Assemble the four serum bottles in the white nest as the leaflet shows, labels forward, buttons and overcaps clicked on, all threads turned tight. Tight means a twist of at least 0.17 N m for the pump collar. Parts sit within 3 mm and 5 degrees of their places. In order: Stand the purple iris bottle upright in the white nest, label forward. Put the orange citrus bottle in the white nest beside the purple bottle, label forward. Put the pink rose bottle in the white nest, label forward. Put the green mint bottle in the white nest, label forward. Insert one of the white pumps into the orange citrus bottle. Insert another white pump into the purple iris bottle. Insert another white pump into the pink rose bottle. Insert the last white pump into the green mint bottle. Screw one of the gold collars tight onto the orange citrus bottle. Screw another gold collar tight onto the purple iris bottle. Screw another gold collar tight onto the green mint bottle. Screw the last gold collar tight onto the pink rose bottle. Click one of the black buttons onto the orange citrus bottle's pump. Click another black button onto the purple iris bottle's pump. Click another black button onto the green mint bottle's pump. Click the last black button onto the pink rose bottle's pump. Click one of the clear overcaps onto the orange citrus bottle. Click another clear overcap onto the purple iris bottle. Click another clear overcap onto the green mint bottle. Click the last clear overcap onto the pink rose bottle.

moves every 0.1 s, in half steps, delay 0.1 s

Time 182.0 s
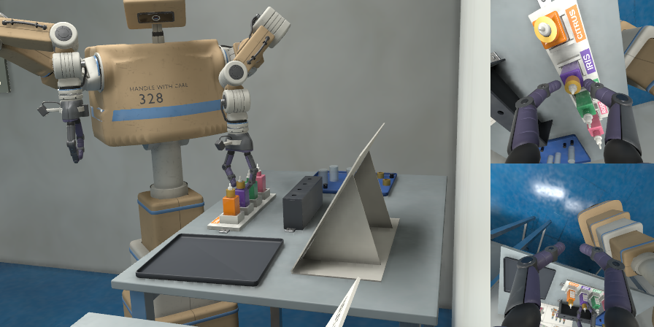C512 R383567625500600500496500600023t500480646i500520646e332483631 L490598650500600501414500551035t500526646i500474646e517491683

L499498503498398501500
L501498502497396499500
L502498503500394500500
L500498504500396500500
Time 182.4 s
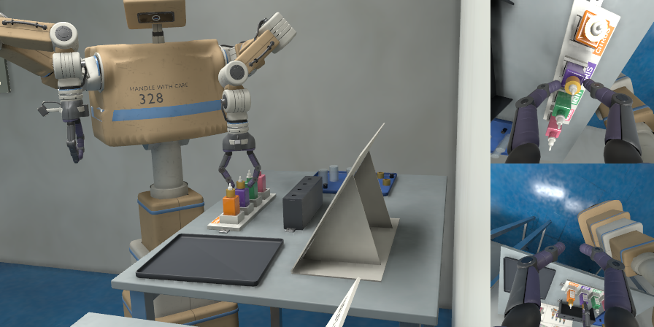C512 R384567625500600500496500600023t500480646i500520646e332483631 L490598650500600500401500488035t500526646i500474646e520494683

L500496504500394500500
L502496503500396500500
L502498503500394500500e506518499
L500498504500392500500
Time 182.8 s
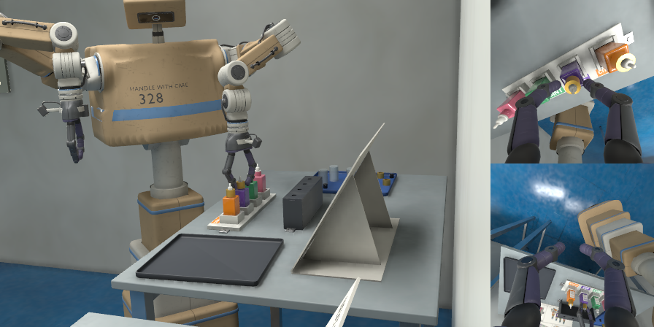C512 R384567625500600500496500600023t500480646i500520646e332483631 L490598650500600500444500417035t500526646i500474646e524500683

L499498503500392500500
L499498503500394500500
L500498504500392500500
L500498504500394500500
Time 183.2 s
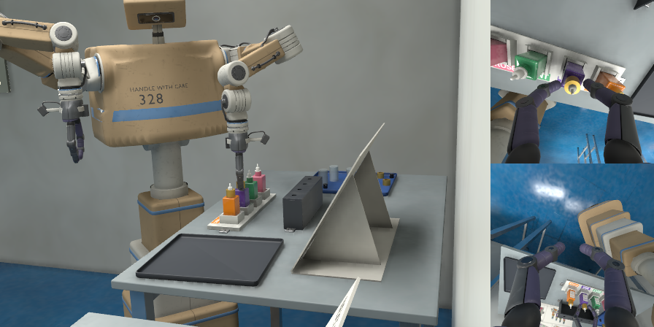C512 R383567625500600500496500600023t500480646i500520646e332484632 L490598650500600500519500402035t500526646i500474646e526504683

L501496502500394500500e496502498
L501496502500394500500
L499496503500394500500e497496499
L500498504500394500500e497496499
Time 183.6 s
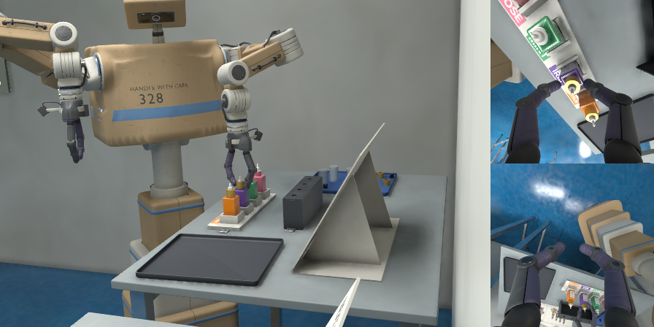C512 R383567625500600500496500600023t500480646i500520646e332484631 L490597650500600500582500442035t500526646i500474646e526505682

L502498503500394500500
L501498502500394500500e496502498
L501498502500394500500
L499496503500394500500e497494499
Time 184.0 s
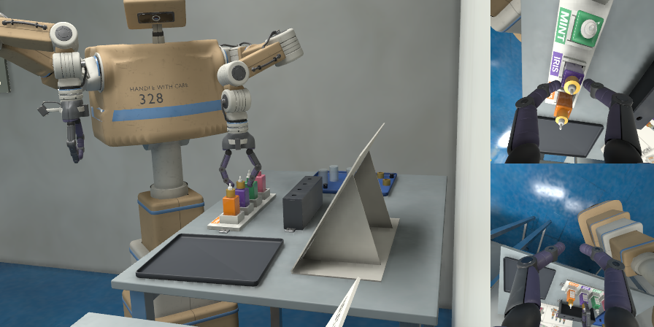C512 R384567625500600500496500600023t500480646i500520646e332483631 L490597650500600500599500516035t500526646i500474646e526505682

L500498504498396501500e498494501
L502496503500394500500e497498499
L502496503500400500500e500498500
L501498502500410500500
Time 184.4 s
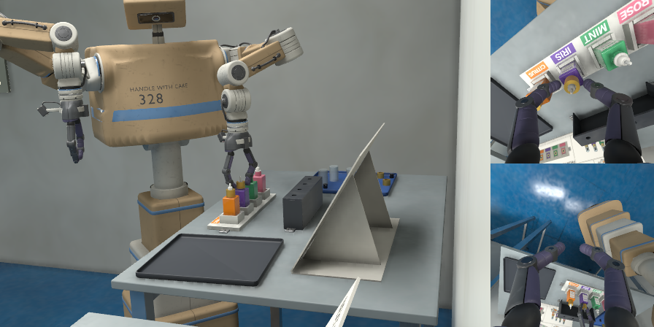C512 R384567625500600500496500600023t500480646i500520646e332483631 L490597650500600500562500579035t500526646i500474646e526504682

L499498503500434500500
L500498504500468500500
hold
L502498503
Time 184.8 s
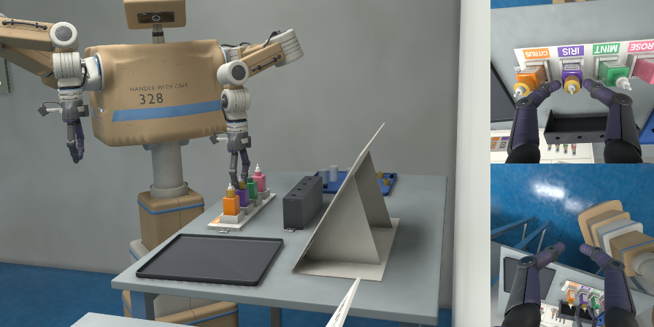C512 R383567625500600500496500600023t500480646i500520646e332483631 L490597650500600501535499594035t500526646i500474646e526506682

hold
Lt500495500i500504500
hold
Li500504501
Lt500495500i500504501
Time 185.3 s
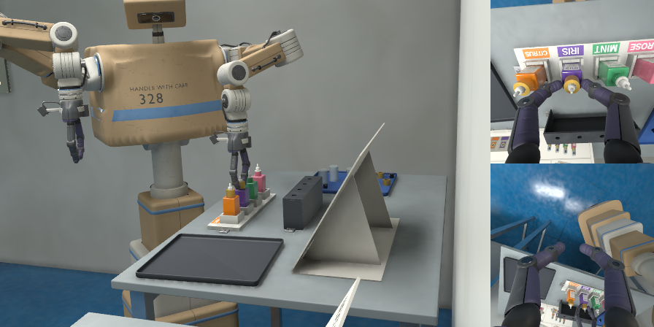C512 R383567625500600500496500600023t500480646i500520646e332483631 L490597650500600501536499593027t500521646i500478646e526506682

Li500504500
Lt500495500i500505500
Lt500501500i500505500
Lt500496499i500507498
Lt500491496i500514494
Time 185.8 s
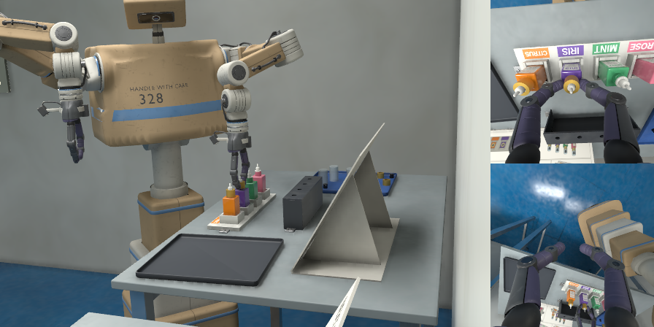C512 R383567625500600500496500600023t500480646i500520646e332483631 L490597650500600501536499593022t500519646i500481647e526506682

Lt500485494i500519492
hold
hold
L499496503498534501500
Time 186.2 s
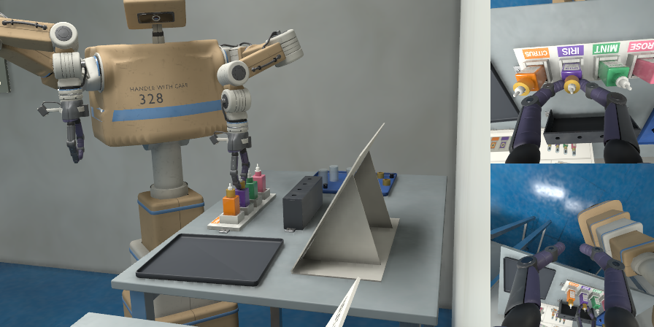C512 R384567625500600500496500600023t500480646i500520646e332483631 L490597650500600501536499593018t500517646i500482646e526506682

L501496502498570501500
L502498503500596500500e491476501
L502498503500608500500
L499496503500610500500
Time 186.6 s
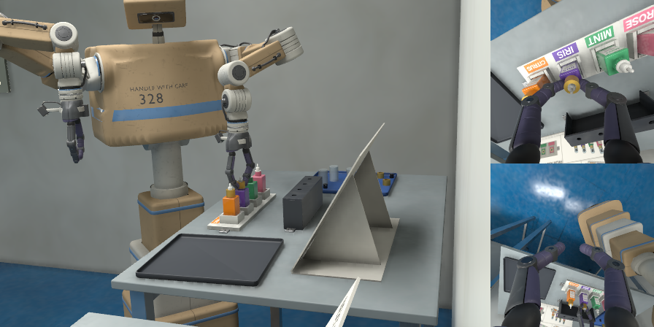C512 R384567625500600500496500600023t500480646i500520646e332484632 L490597650500600500577500563018t500517646i500482646e525502683

L499496503500614500500
L502498503500614500500
L502498503500612500500e486478499
L501496502500612500500
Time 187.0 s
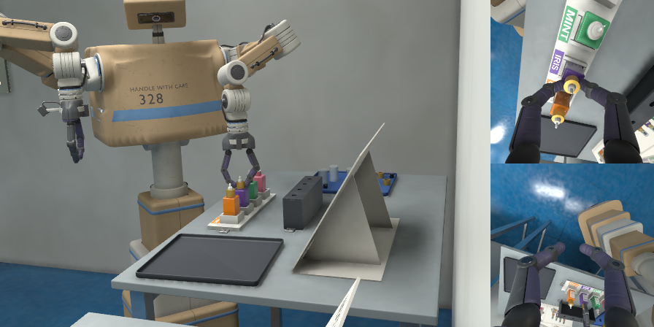C512 R384567625500600500496500600023t500480646i500520646e332484632 L490598650500600500600500496018t500517646i500482646e523499683

L501498502500614500500
L501498502500614500500
L499496503498612501500e482478501
L500496504500612500500e488488500
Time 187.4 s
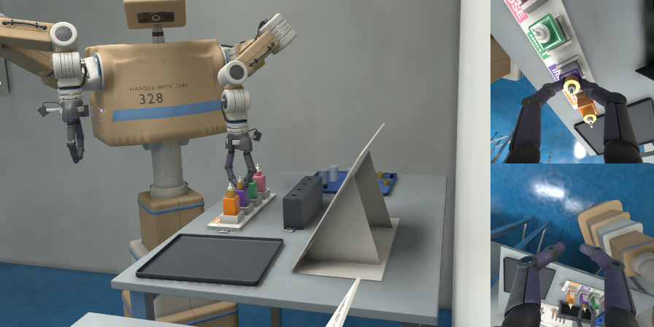C512 R383567625500600500496500600023t500480646i500520646e332483631 L490598650500600501558500418018t500517646i500482646e519493683

L500498504500614500500
L501498502500612500500e496502498
L501498502500616500500
L500498504500614500500e499504498
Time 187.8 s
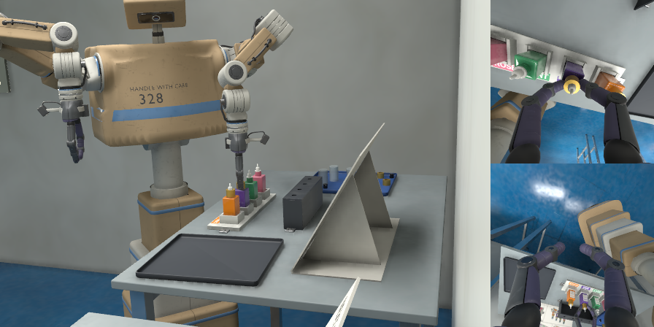C512 R384567625500600500496500600023t500480646i500520646e332483631 L490598650500600500489501401018t500517646i500482646e518493682

L500496504500612500500
L502498503500614500500e502504499
L501498502500612500500
L499498503500602500500e502504499
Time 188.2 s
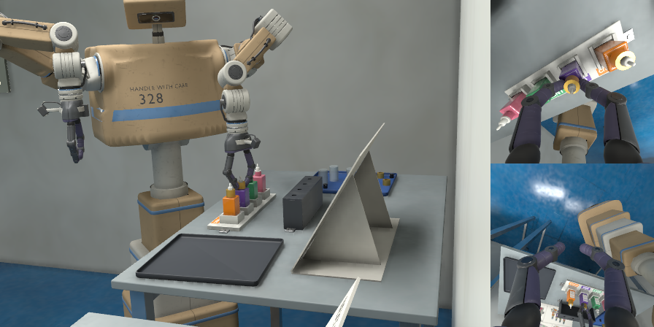C512 R383567625500600500496500600023t500480646i500520646e332483631 L490598650500600500414501449018t500517646i500482646e518492682

L500496504500586500500
L502496503500552500500
hold
hold
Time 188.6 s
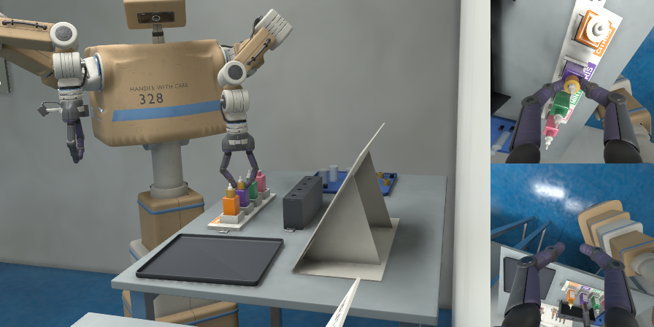C512 R384567625500600500496500600023t500480646i500520646e332483631 L490598650501600500400501496018t500517646i500482646e518492682

hold
Lt500478490i500531485
L501498502498506501500t500467481i500545470
L502498503498532501500t500464478i500547466e504506500
L502496503500556500500i500548466e504506500
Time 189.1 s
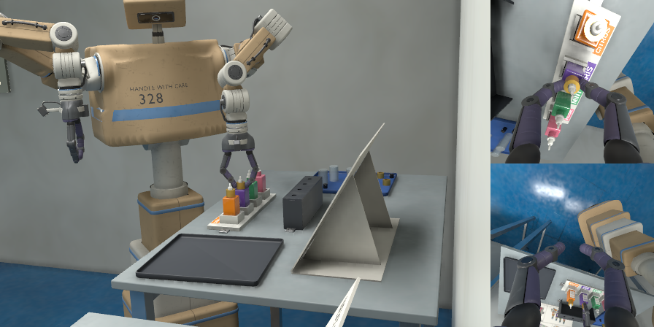C512 R383567625500600500496500600023t500480646i500520646e332483631 L489598650500600500400500501017t500516645i500483646e518492683

L502496503500544500500
hold
hold
hold
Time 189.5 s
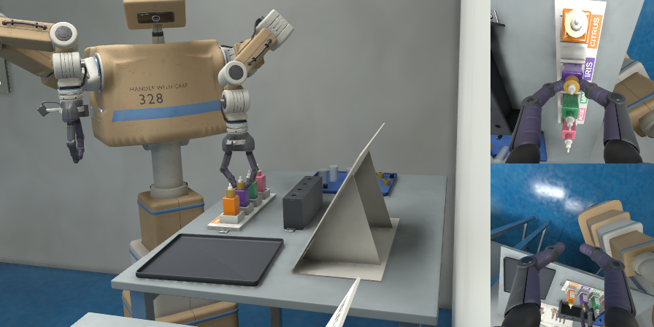C512 R383567625500600500496500600023t500480646i500520646e332483631 L490598650500600500403500524018t500517645i500482646e519493683

Lt500481492i500528487
Lt500501500i500501500
Lt500502500i500498500
Lt500504500i500496500
Lt500506500i500493500
Lt500507500i500493500
L499498503i500496500
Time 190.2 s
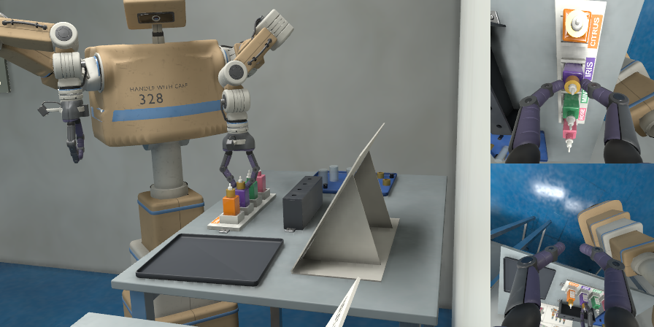C512 R384567625500600500496500600023t500480646i500520646e332483631 L490598650500600500403500524029t500523646i500477647e519492683

Lt500502500
hold
hold
L500486504
L500464504
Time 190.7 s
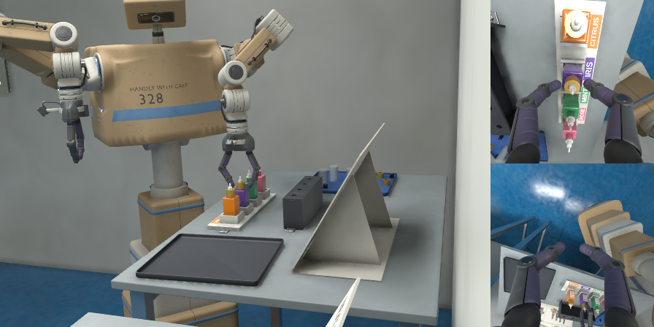C512 R383567625500600500496500600023t500480646i500520646e332483632 L490598650500600500403500525035t500526646i500474647e518492683

L508452509500496500500
L522458518500488500500
L545470534500472500500
L576486555500456500500
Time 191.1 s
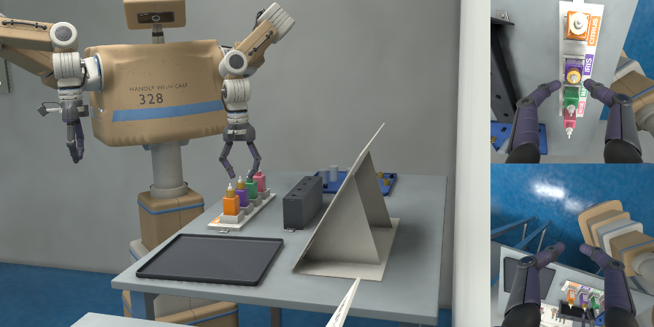C512 R383567625500600500496500600023t500480646i500520646e332483632 L491590652500600499402500521035t500526646i500474647e521487686

L598496573500446500500
L607502581501440502500e605518573
L611504584503436501500e605530585
L610508582502436499500e598542594
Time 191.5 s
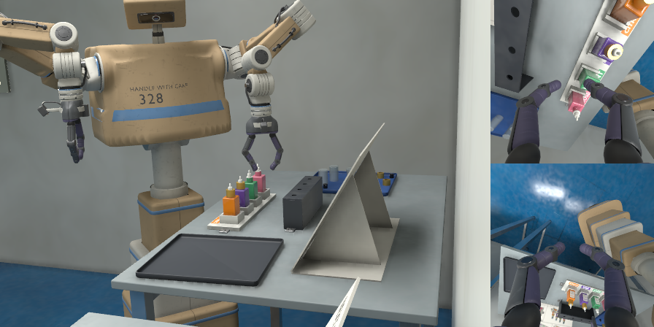C512 R384567625500600500496500600023t500480646i500520646e332483631 L510589665500600499401500484035t500526646i500474647e540487699

L607510581502436499500e587550602
L609510585502436499500e575548614
L609510585501436497500e555538616
L610512582501436497500e537530612
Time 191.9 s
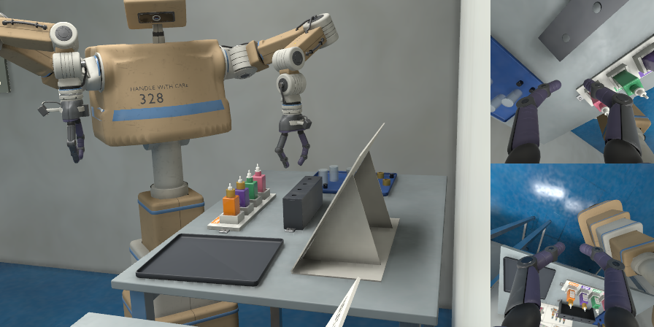C512 R384567625500600500496500600023t500480646i500520646e332484631 L533591682499600500419499441035t500526646i500474647e559496722

L610512582502436499500
L609512580502436499500
L608512579501438497500
L609514580501436497500
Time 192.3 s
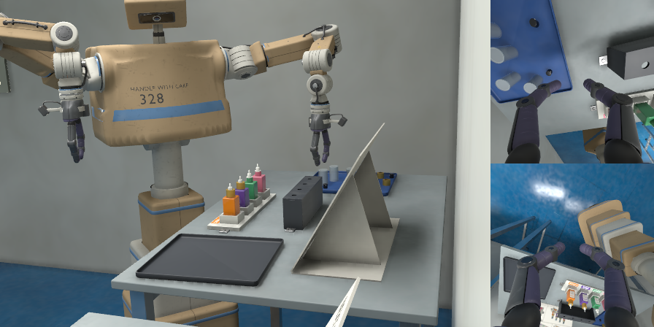C512 R384567626500600500496500600023t500480646i500520646e332484632 L556594699499600500454499411035t500526646i500474647e565504747

L606514580501438497500
L608516579501438497500
L608516579501438497500
L610516582503434498500
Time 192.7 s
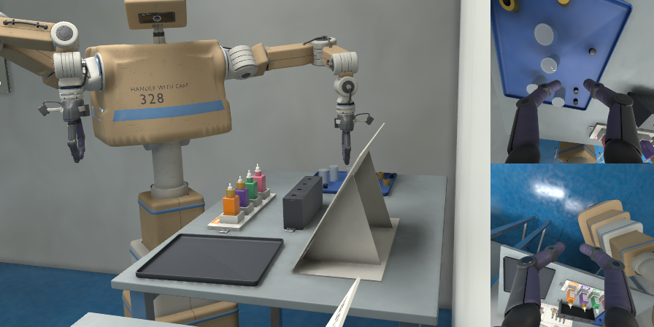C512 R384567626500600500496500600023t500480646i500520646e332484631 L581599718499600499505499400035t500526646i500474647e564514766

L605516578502438496500
L603518574502440496500
L586518561500452496500
L562516543500464496500
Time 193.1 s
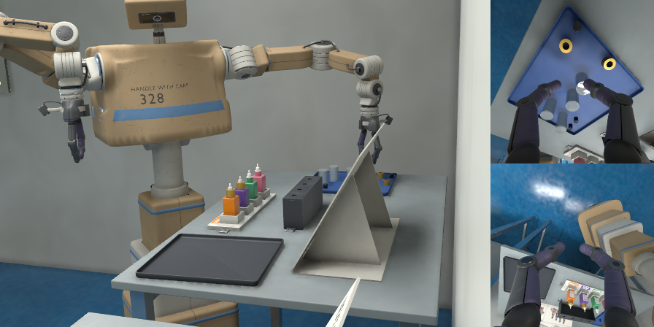C512 R384567626500600500496500600023t500480646i500520646e332484631 L600603732498600500543501410035t500526646i500474647e564515765

L535508521501480495500
L516500507
hold
hold
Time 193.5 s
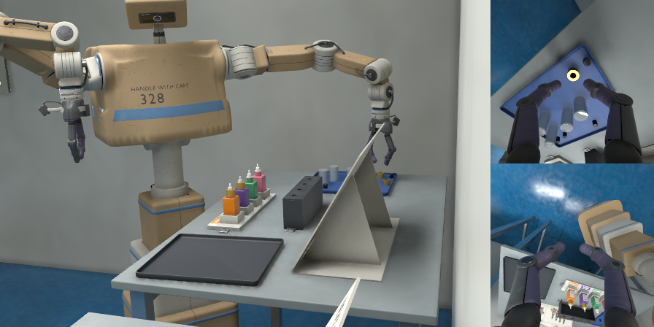C512 R384567626500600500496500600023t500480646i500520646e332484631 L609606738500600501558501419035t500526646i500474647e565516761

L498496501
L498496501500500500500
L498498501
L496510498e501512490
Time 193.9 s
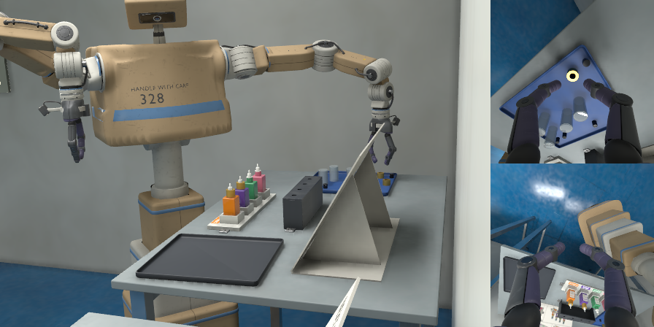C512 R384567626500600500496500600023t500480646i500520646e332484631 L609606738500600501558500419035t500526646i500474647e565516761

L495522499
L494534501
L496540500
L496540500
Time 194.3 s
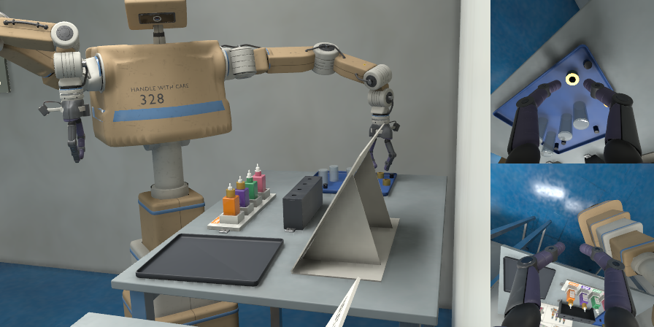C512 R384567626500600500496500600023t500480646i500520646e332484632 L609613738500600501558501419035t500526646i500474647e565519759

L497530499
L498514501
hold
hold
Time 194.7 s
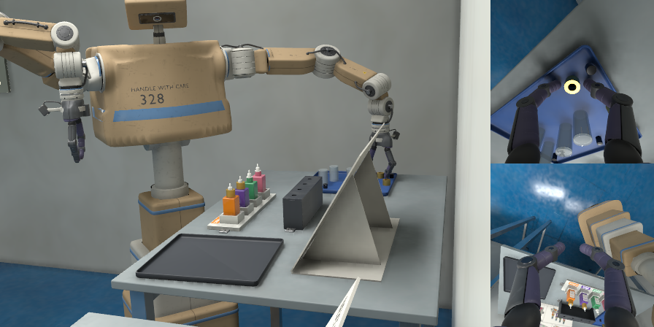C512 R384567626500600500496500600023t500480646i500520646e332484632 L609618738500600501558501419035t500526646i500474647e566520758

hold
hold
L495496499
L494494497
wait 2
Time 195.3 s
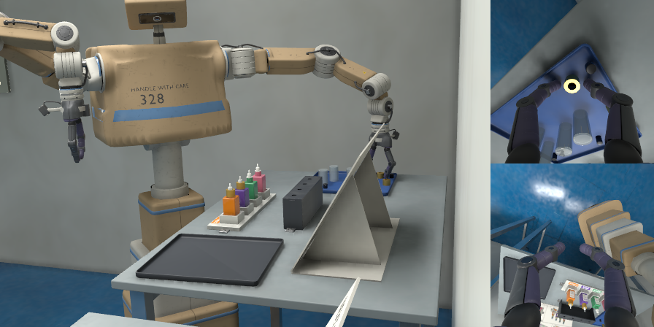C512 R384567626500600500496500600023t500480646i500520646e332484632 L609617737500600501558500419035t500526646i500474647e566520758

hold
L499496503t500496500i500505500
L500496504
Lt500496500i500505500
Lt500496500i500505500
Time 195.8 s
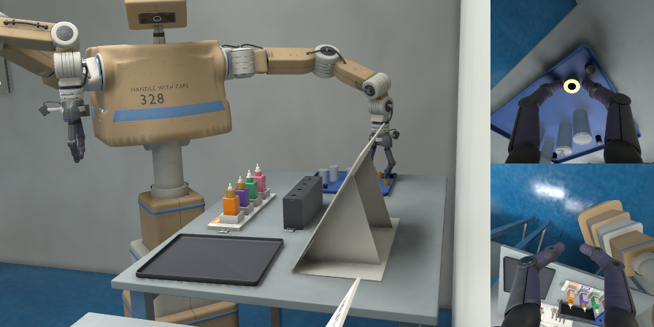C512 R384567626500600500496500600023t500480646i500520646e332484632 L609617738500600501558501419028t500523646i500478647e566520758

Lt500496500i500505500
Lt500496500i500505500
Lt500501500i500501500
Lt500495498i500509497
Lt500489496i500517493
Lt500484494i500522490
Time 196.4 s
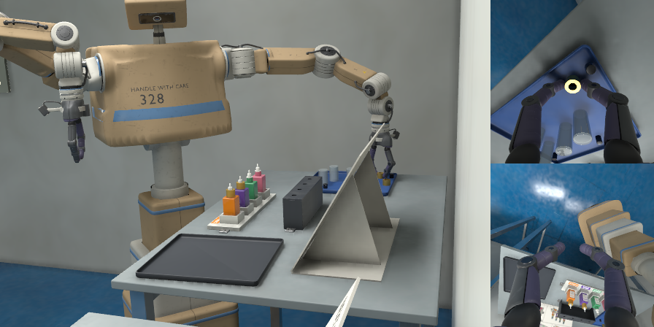C512 R384567626500600500496500600023t500480646i500520646e332484632 L609617738500600501558501419021t500520646i500482647e566520758

L497494499
L495476499498498501500t500485494
L488452495498496501500
L464432482500490500500
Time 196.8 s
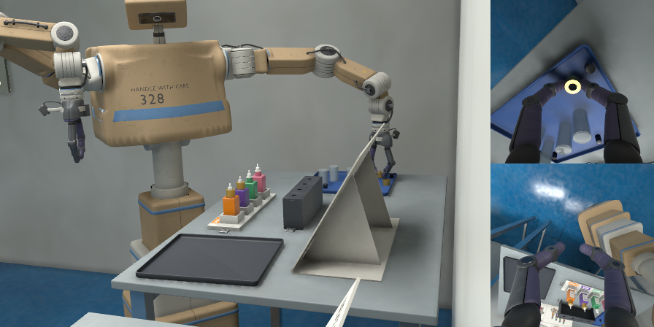C512 R384567626500600500496500600023t500480646i500520646e332484632 L609616737500600500559500419018t500519645i500484646e566520759

L440426463500484500500
L429434453500482500500
L433452451500482500500
L435464452501484502500
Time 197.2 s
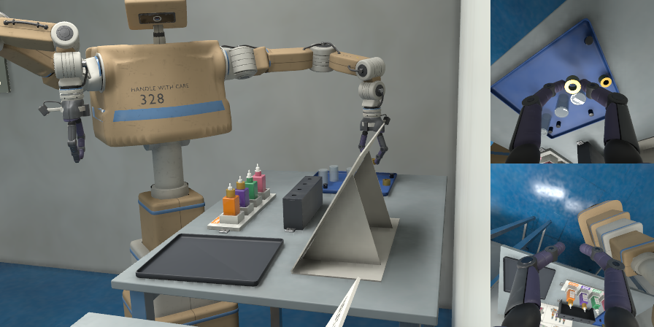C512 R384567626500600500496500600023t500480646i500520646e332484632 L597601730501600499567499426018t500518645i500484646e564517768

L424462440501480502500
L411460427501476502500
L403462420499476503500e508460454
L397466418499474503500e508456442
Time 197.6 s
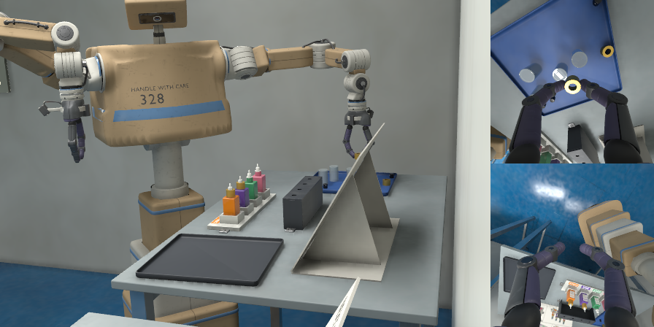C512 R384567626500600500496500600023t500480646i500520646e332484632 L581594716501600500578499437018t500518645i500484646e565512762

L397470421499474503500e506456434
L394474425499474503500
L389476428499474503500
L383476434499474503500
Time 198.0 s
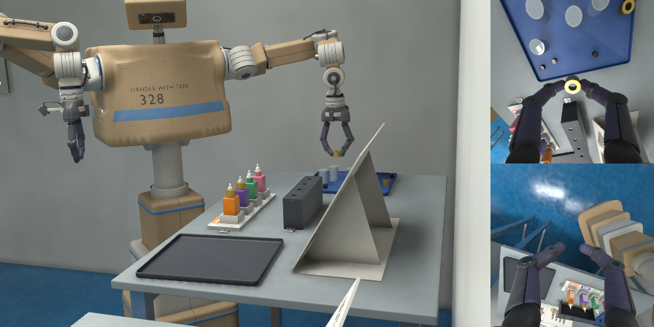C512 R384567626500600500496500600023t500480646i500520646e332484632 L561588700501600500588499452018t500518645i500484646e565503747

L379480438499474503500
L378484446499474503500e474460399
L376486449499474503500e462456395
L372486451499474503500e454464393
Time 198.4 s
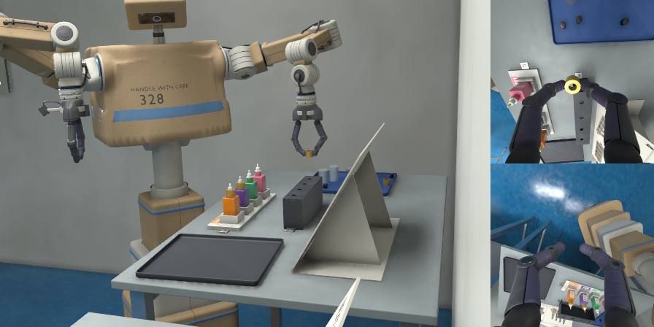C512 R384567625500600500496500600023t500480646i500520646e332484632 L536585687502600500595498470018t500518645i500484646e560495726

L373490453500474504500e445478393
L375496452500474504500e436486394
L380502452499476503500e429494398
L390508453499478503500e426504409
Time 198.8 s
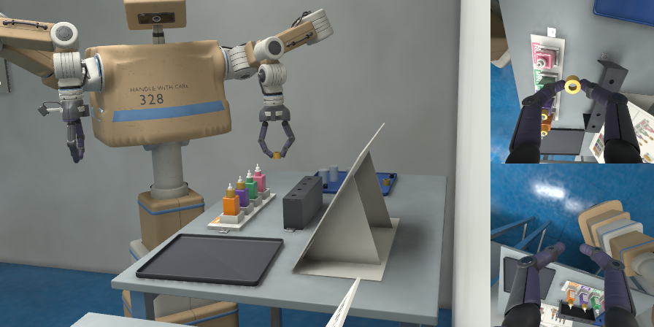C512 R384567625500600500496500600023t500480646i500520646e332484632 L511583676501600500599499488018t500518645i500484646e546491704

L415516461499482503500e441514430
L449520476499488503500e463518457
L478514490
L493504500498498501500
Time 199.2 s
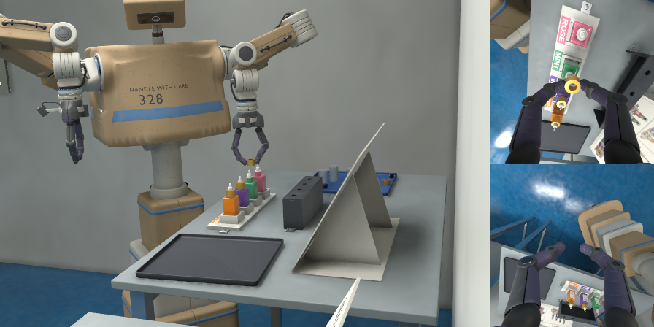C512 R383567625500600500496500600023t500480646i500520646e332484632 L496587669501600501600499499018t500518645i500484646e537493693

hold
hold
hold
hold
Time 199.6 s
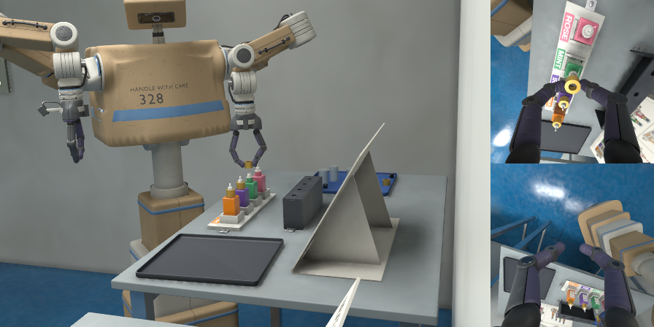C512 R384567625500600500496500600023t500480646i500520646e332484632 L495587669501600500600499500018t500518645i500484646e537493693

L502500503
L505500504
L503500505
hold
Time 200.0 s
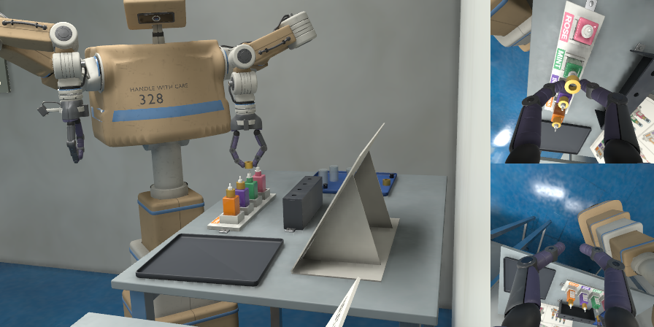C512 R384567625500600500496500600023t500480646i500520646e332484632 L496587669500600500600500500018t500518645i500484646e537494693

hold
L500510504
L500520504
L501526502
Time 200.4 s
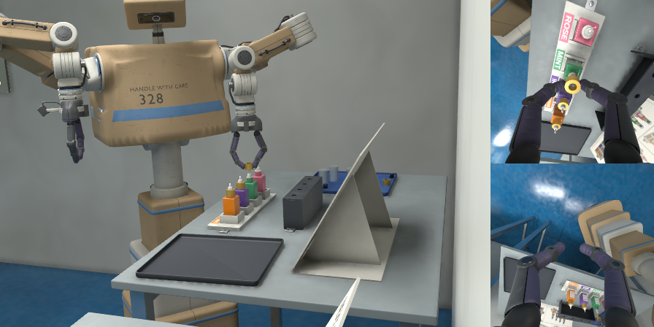C512 R383567625500600500496500600023t500480646i500520646e332484632 L496590669500600500600500500018t500518645i500484646e537495692

L501524502498494501500
L502518503498462501500
L502508503500428500500
L501504502500406500500e501512497
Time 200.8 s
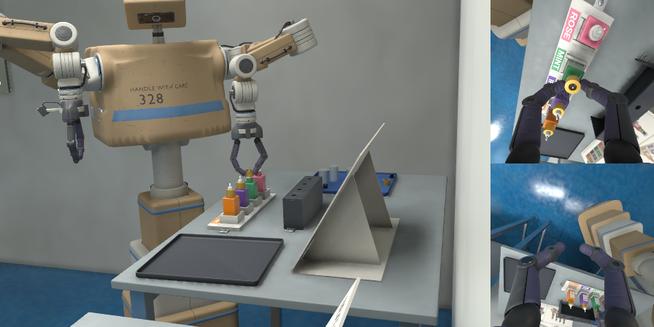C512 R384567625500600500496500600023t500480646i500520646e332484632 L496594669500600500597500525018t500518645i500484646e538500691

L499504503500398500500
L501504502500394500500
L501504502500396500500
L502504503498410501500e503508501
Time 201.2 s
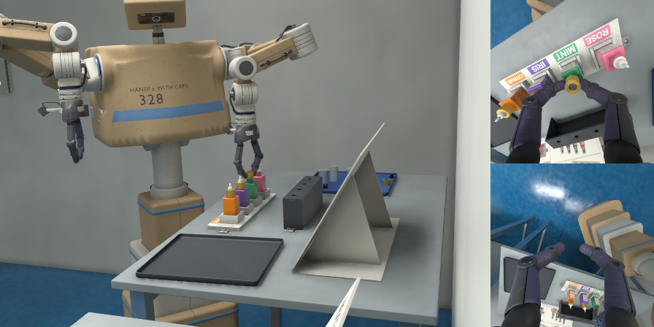C512 R383567625500600500496500600023t500480646i500520646e332484632 L496595669500600501554499584018t500518645i500484646e538503691

L502504503498426501500
L502500503500456500500
hold
hold
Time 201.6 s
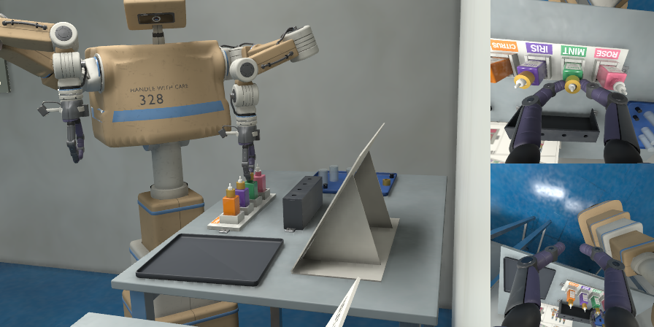C512 R384567625500600500496500600023t500480646i500520646e332484632 L496596669500600500521500598018t500518645i500484646e538503691

hold
L501502502
L501506502500506500500
L499504503500534500500
L499502503498568501500
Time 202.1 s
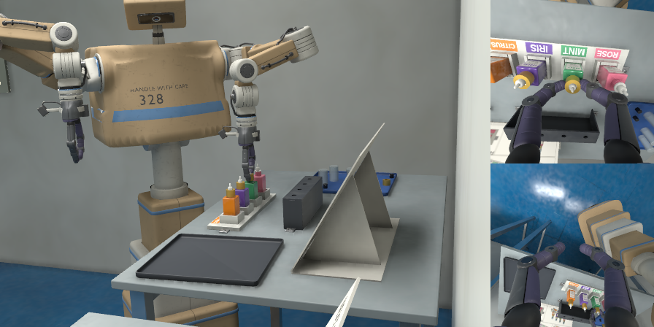C512 R383567625500600500496500600023t500480646i500520646e332484632 L496597669500600501523499597018t500519645i500484646e538504691

L500502504498594501500
L500500504500606500500
L499500503500612500500e492486498
L499502503500616500500
